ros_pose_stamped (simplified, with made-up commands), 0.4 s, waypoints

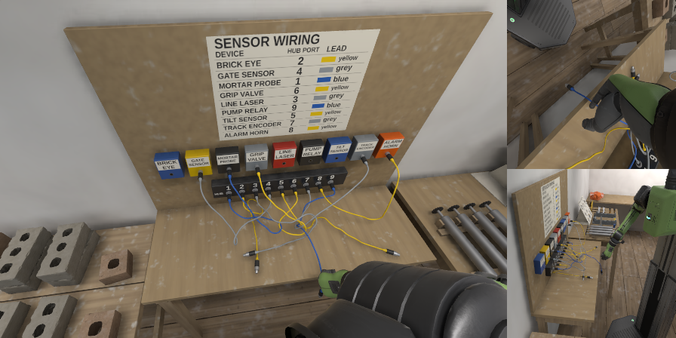R 187 -407 878, 26 -68 -69, 44 72 -54, 15, tips 15 25 125, 15 68 126, 6 43 74, -10 41 66. Base. Head -34 46. Camera 117 -46 1625, 58 -39 -72, -56 -83 0
pose: {position: {x: 0.1869, y: -0.4067, z: 0.8781}, orientation: {x: 0.169, y: 0.904, z: -0.336, w: 0.204}}
gripper: {position: 0.0148}
thumb: {thumb_x: 0.0152, thumb_y: 0.0255, thumb_z: 0.1248}
index: {index_x: 0.0146, index_y: 0.0676, index_z: 0.1256}
middle: {middle_x: 0.0062, middle_y: 0.0429, middle_z: 0.0736}
ring: {ring_x: -0.0100, ring_y: 0.0406, ring_z: 0.0660}
base: {forward: 0.0000, left: 0.0000, turn_left: 0.000}
head: {pan: -0.599, tilt: 0.800}

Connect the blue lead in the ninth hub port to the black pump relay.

pose: {position: {x: 0.1705, y: -0.3795, z: 0.7930}, orientation: {x: 0.322, y: 0.886, z: -0.163, w: 0.291}}
gripper: {position: 0.0145}
thumb: {thumb_x: 0.0151, thumb_y: 0.0256, thumb_z: 0.1248}
index: {index_x: 0.0144, index_y: 0.0671, index_z: 0.1256}
middle: {middle_x: 0.0061, middle_y: 0.0431, middle_z: 0.0739}
ring: {ring_x: -0.0099, ring_y: 0.0404, ring_z: 0.0653}
